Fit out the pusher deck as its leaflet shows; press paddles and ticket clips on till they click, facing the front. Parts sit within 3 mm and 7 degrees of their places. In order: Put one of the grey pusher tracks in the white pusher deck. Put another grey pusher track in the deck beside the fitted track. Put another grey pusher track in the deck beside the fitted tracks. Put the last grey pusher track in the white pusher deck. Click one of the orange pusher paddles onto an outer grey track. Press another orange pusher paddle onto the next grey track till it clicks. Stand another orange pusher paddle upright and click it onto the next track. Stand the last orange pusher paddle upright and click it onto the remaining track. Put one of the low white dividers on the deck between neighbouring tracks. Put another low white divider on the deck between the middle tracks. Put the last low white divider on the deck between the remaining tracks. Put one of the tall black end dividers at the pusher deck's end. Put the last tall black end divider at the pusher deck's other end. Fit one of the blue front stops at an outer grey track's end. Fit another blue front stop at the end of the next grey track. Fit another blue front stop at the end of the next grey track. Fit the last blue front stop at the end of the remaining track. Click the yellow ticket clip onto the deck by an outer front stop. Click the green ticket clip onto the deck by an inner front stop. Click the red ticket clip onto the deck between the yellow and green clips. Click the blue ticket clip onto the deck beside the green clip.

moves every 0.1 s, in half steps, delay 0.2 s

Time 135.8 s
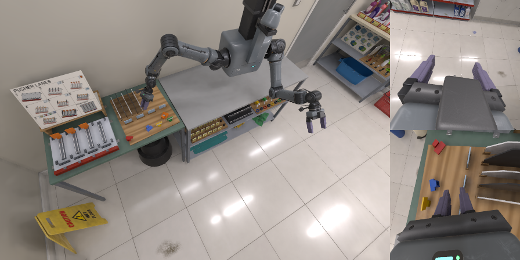C560 R408777453466582454424505565024e468655472 L703736386527562426406500466094e673763490

R525502499497492503500
R551504497494484506500
R574506496492476507500
R588508494490472509518
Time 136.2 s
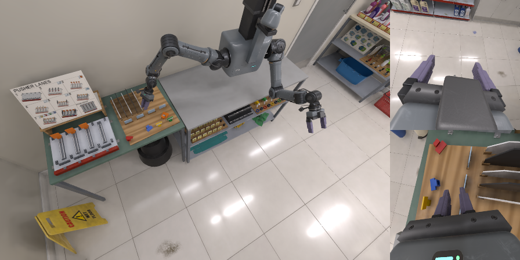C560 R412777453466581451421505562024e468655472 L703736386527562426406500466094e673763490

R592512494489470512500
R592518494487470510500
R583532497490478507500
R566546498494486506500
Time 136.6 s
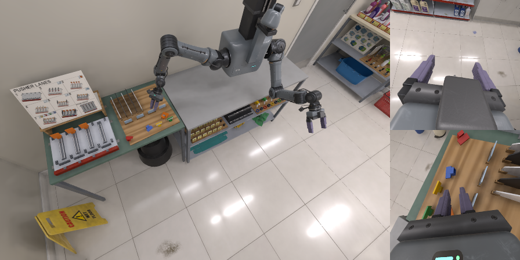C560 R431779452472574439410502543024e465659474 L703736386527562426406500466094e673763490

R537550499
R512546498
R502526499
hold
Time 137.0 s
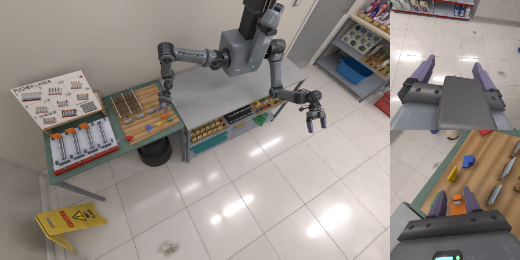C560 R443789452475571434406500535042e460671474 L703736386527562426406500466094e673763490

hold
hold
hold
R497500499
R496500499
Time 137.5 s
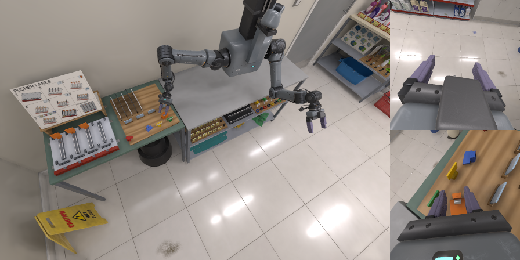C560 R443791452475570434406500535042e460672474 L703736386527562426406500466094e673763490

hold
hold
hold
R503518501
R505534503
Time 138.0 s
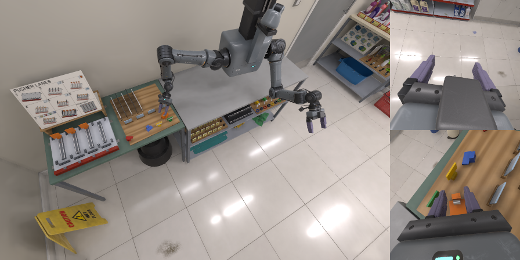C560 R443791451475571434406500535042e460672473 L703736386527562426406500466094e673763490

R505540503
R503540501
R500532500
R500522500
